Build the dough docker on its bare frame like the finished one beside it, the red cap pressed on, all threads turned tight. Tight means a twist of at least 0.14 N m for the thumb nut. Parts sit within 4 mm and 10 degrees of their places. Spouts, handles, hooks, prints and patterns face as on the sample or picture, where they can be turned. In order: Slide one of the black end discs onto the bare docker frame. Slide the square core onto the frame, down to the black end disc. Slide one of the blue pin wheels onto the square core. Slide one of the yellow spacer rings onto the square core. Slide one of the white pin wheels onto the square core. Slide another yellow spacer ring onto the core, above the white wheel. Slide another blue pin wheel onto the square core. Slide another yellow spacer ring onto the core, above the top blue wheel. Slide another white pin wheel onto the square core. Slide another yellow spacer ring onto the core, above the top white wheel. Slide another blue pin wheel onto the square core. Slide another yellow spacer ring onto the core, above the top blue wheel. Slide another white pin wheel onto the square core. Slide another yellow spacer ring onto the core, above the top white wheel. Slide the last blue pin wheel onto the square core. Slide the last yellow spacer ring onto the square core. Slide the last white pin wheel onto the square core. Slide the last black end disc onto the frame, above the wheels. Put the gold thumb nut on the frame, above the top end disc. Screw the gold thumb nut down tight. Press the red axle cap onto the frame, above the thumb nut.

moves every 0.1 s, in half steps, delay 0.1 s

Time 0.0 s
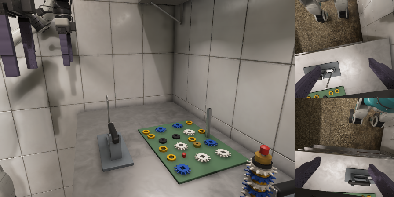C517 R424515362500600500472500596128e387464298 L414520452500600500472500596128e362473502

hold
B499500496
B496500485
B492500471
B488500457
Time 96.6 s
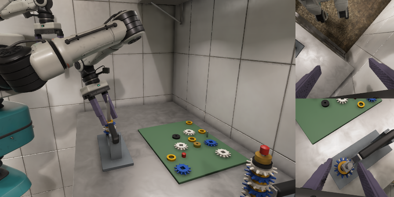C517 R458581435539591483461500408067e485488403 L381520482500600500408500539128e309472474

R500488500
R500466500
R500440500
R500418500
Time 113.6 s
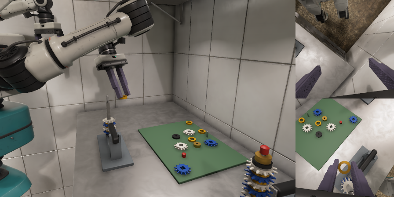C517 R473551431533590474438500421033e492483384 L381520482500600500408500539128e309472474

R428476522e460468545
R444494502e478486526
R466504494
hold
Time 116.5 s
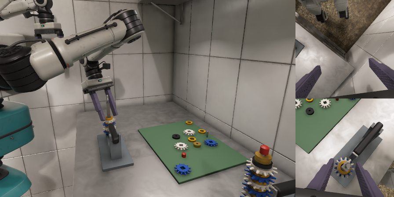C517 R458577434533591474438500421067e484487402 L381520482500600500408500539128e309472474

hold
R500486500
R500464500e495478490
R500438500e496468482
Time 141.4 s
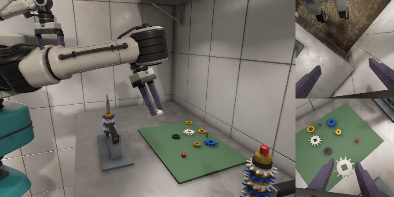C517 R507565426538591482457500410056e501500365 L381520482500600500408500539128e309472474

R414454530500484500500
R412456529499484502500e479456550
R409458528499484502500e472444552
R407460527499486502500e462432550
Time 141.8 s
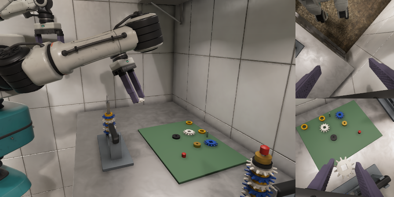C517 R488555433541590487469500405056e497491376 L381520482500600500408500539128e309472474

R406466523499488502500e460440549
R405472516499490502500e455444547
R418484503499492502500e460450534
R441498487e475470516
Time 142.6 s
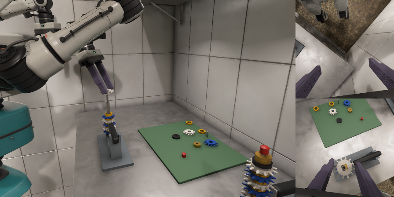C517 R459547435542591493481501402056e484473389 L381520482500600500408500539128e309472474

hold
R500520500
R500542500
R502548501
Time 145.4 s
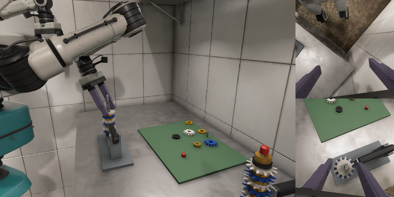C517 R459570435542591492481500402067e486483397 L381520482500600500408500539128e309472474

R502440501
R506416500
R527420502498498499500e505472459
R561444508e516490451
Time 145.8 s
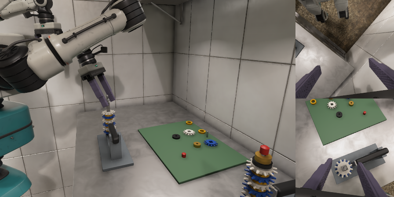C517 R459558435542591493481501402067e486478392 L381520482500600500408500539128e309472474

R588474511500498500500e528514448
R598498511500496500500e531526452
R600514512e528530459
R598524511501496498500e523534466
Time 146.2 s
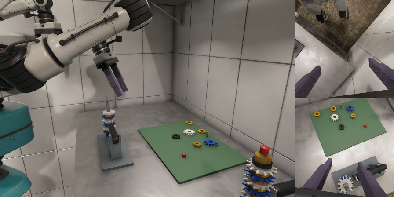C517 R476550437541591493483500401067e491480381 L381520482500600500408500539128e309472474

R598528513501496498500e520532469
R598532513501496498500e515530476
R596536512501496498500e514528480
R594538512501496498500e512526485
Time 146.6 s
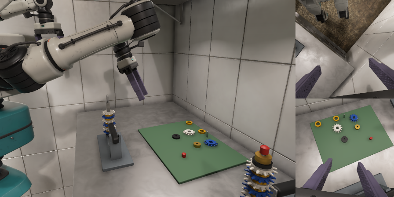C517 R498556440541591494486500401067e496487374 L381520482500600500408500539128e309472474

R594540512501496498500e511526489
R594542512501496498500e513540494
R593542513501494498500
R591544513
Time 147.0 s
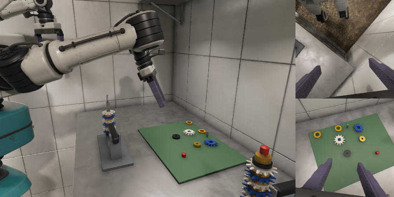C517 R519565442541591495488499401067e499494372 L381520482500600500408500539128e309472474

R591546513503496499500
R589548514503496499500
R589548514501496498500
R589550514501496498500
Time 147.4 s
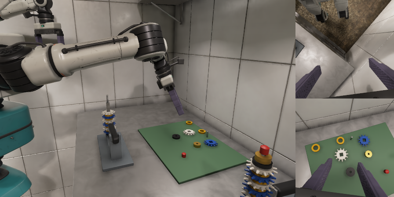C517 R539575445541591496491500400067e500500374 L381520482500600500408500539128e309472474

R584552514501496498500
R582554514503496499500
R568552512
R548544509
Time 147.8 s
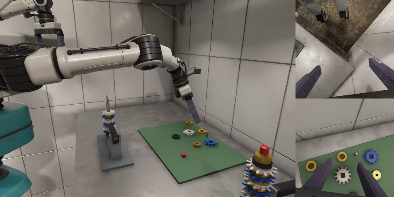C517 R558586447541591497494499400067e498507384 L381520482500600500408500539128e309472474

R527530508501498496500
R511514506
hold
R499500502500500500500
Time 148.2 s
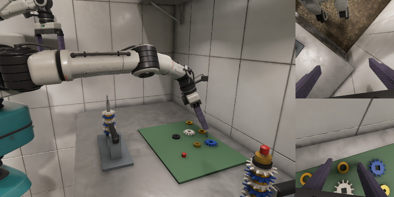C517 R565593448542591497495500400067e497512389 L381520482500600500408500539128e309472474

hold
hold
R497500501500500500477
hold
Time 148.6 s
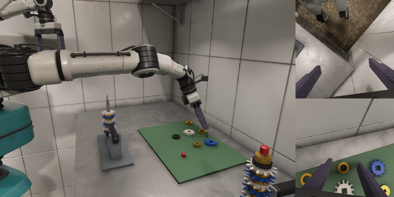C517 R565593448542591498494500400067e497512389 L381520482500600500408500539128e309472474

R500500500
hold
hold
hold
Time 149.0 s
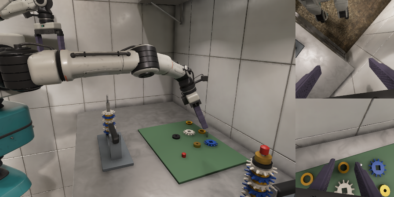C517 R565593448542591498494500400044e497512389 L381520482500600500408500539128e309472474

R500510500e498500506
R500528500e497510509
R499536502e496516511
R499532502
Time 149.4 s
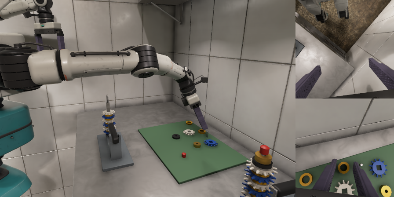C517 R565594448542591497494500400044e496513390 L381520482500600500408500539128e309472474

R500520500
R500510500
hold
hold
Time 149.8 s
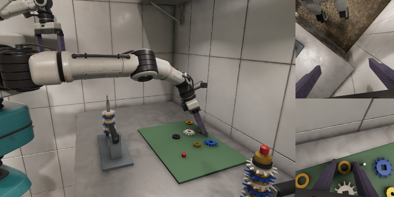C517 R565600448542591498494500400044e496516392 L381520482500600500408500539128e309472474

R500500500500500500485
hold
hold
hold
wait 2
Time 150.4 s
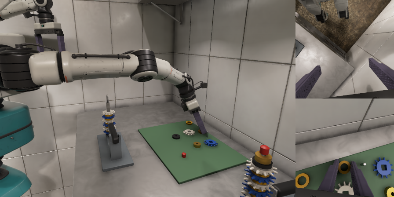C517 R565600449542591498494500400031e496516392 L381520482500600500408500539128e309472474

R500496500
R496478499
R485456499
R463440497
R439434492
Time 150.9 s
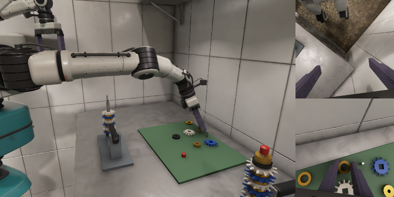C517 R564595448542591498495500400031e497513389 L381520482500600500408500539128e309472474

R425436489e510448450
R417442488e506456455
R412448489
R411452488
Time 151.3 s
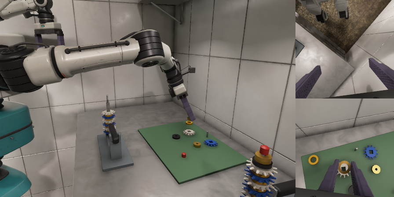C517 R548581446543590498495500400031e499502378 L381520482500600500408500539128e309472474

R410454490
R408454489
R408456489
R406458488e495476496
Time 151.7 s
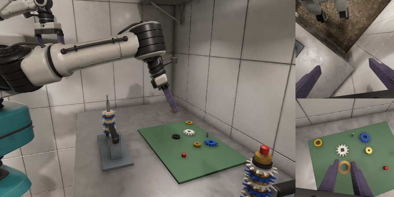C517 R531572444543590498495501400031e500498371 L381520482500600500408500539128e309472474

R406460488e493472502
R406460488
R404462490
R404462490
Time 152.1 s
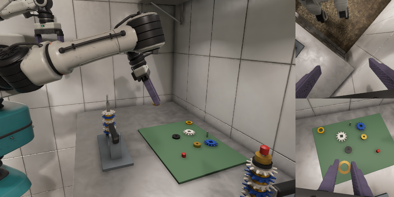C517 R508561441543590498495501400031e499493370 L381520482500600500408500539128e309472474

R404464490
R402466489e483464530
R402468489e479460535
R402468489e475462540
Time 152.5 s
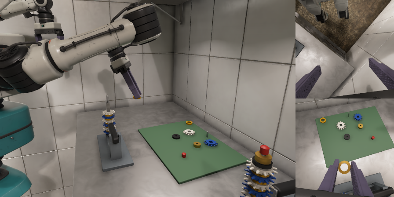C517 R487553439543590498495501400031e496487375 L381520482500600500408500539128e309472474

R402472489e471462543
R405478490e469464544
R424490491
R446500495
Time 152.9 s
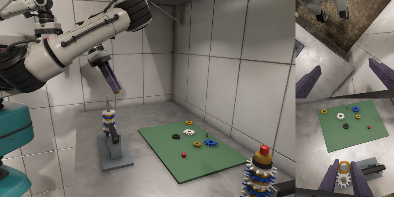C517 R466547436543590498495501400031e489478384 L381520482500600500408500539128e309472474

R471504498
hold
hold
hold
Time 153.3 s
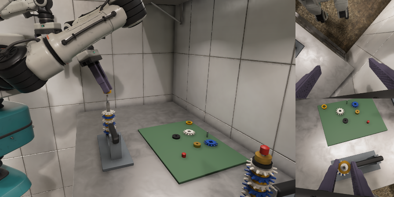C517 R459547435543590498495500400031e487476388 L381520482500600500408500539128e309472474

R498522499
R498542499
R499548502
R500542500
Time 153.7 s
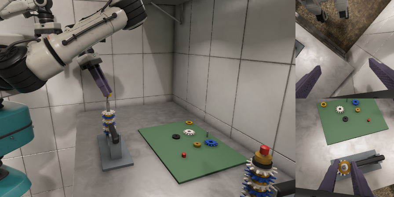C517 R458552435542591498494500400031e487478390 L381520482500600500408500539128e309472474

R498530499
R500520500
R500510500
hold
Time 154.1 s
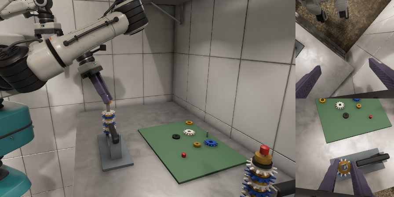C517 R458559435542591497494500400031e488481392 L381520482500600500408500539128e309472474

hold
R500520500e499502504
R500540500e500510511
R500540500
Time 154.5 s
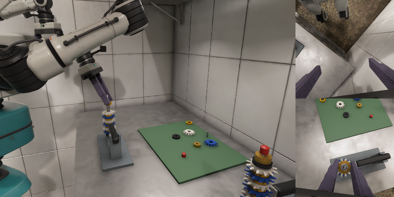C517 R458561435542591498494500400031e488482392 L381520482500600500408500539128e309472474

R500530500
R500516500
hold
hold
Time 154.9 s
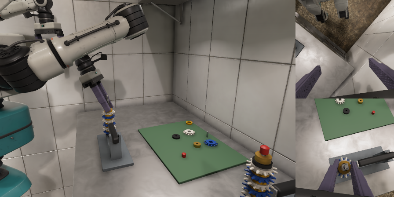C517 R458567435542591497495500400031e488484395 L381520482500600500408500539128e309472474

R500500500500500500536
hold
hold
hold
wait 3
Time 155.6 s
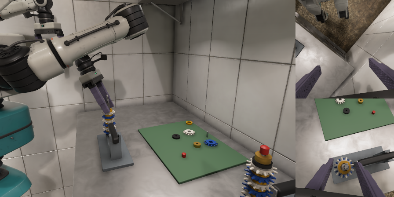C517 R458568435542591497495500400061e488484395 L381520482500600500408500539128e309472474

hold
R500496500
R500476500
R502454501
R511432500
